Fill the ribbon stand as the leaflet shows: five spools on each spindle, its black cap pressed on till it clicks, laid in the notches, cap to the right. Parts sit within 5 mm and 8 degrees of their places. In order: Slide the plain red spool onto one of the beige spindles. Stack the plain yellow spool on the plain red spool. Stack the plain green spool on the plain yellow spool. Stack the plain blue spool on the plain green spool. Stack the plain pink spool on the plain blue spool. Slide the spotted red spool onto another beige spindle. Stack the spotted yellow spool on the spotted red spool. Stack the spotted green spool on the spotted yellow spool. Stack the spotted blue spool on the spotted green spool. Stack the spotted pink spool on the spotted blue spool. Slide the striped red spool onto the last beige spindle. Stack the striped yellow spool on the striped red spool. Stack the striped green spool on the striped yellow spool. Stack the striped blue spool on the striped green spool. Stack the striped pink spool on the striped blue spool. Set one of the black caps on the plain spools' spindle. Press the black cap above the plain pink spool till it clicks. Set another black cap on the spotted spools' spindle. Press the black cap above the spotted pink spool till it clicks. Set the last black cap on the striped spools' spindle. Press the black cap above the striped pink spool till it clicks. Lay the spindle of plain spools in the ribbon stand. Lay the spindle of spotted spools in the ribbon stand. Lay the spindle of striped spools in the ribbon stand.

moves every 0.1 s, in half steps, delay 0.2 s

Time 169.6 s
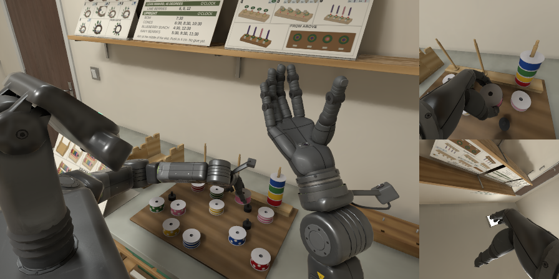C525 R534514340489401502472505596096t515488623i521606624m504606625r487607622l472604602e546633287 L534639435546589503506500400053t515487625i524419625m506419625r491459557l479459552e437616429

L577406529r500499499l500499499
L577408529501500502500t501484498r500499499
L579416528t501485498i499508499
L577426529500500500500r500499499
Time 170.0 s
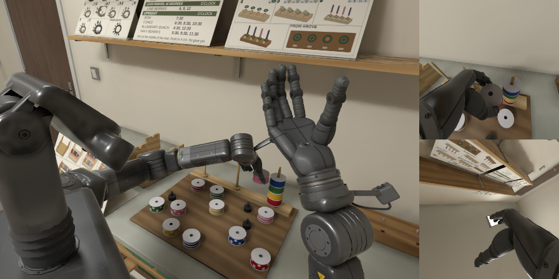C525 R535514340490401502472504596096t515488623i521606624m504606625r487607622l472604602e546633287 L550621442545590502506500400053t515486624i524419626m506419625r490458556l478458551e453606426

L565458524e561450464
L548490520e541470471
L525506511
hold
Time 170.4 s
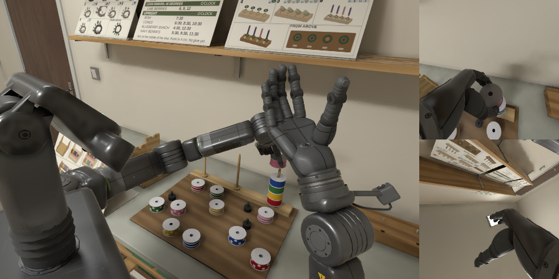C525 R535514340490401502472504596096t515488623i521606624m504606625r487607622l472604602e546633287 L564610447544590502506499400053t515486624i524419626m506419625r490457556l478458551e469594419

hold
hold
hold
L499504496501500502500t501486498i499507499
